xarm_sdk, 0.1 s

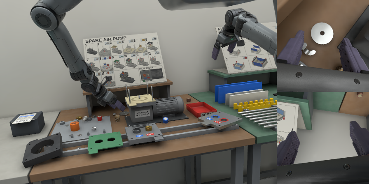R 416 -288 1135, 60 -8 -79, -17 96 -23, 94. L 487 261 911, 31 -60 -74, -89 -46 0, 68. Base. Camera -651 367 1268, 95 -18 -24, -21 -97 -9
right.set_servo_cartesian([416.3, -287.9, 1135.0, -163.9, 34.2, -160.5])
right.set_gripper_position(850)
left.set_servo_cartesian([487.2, 260.7, 910.5, 179.8, -42.2, -62.2])
left.set_gripper_position(614)
base.move(0.0, 0.0, 0.0)

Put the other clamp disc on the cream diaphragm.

left.set_servo_cartesian([488.7, 258.0, 907.6, 179.8, -42.2, -62.2])
